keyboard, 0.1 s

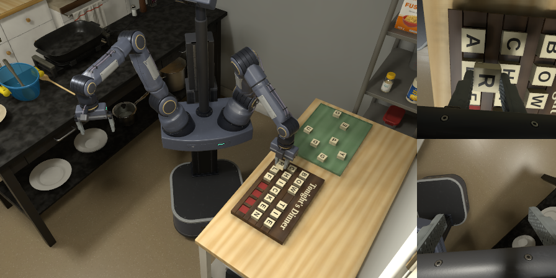R -465 1039 1062, 0 100 0, -99 0 -12, 110. L 300 1253 1051, 1 100 0, 79 0 -61, 33. Base. Camera 1338, -1 72 69, 100 2 0

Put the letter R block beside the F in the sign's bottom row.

L> a19 f1 s18 x9
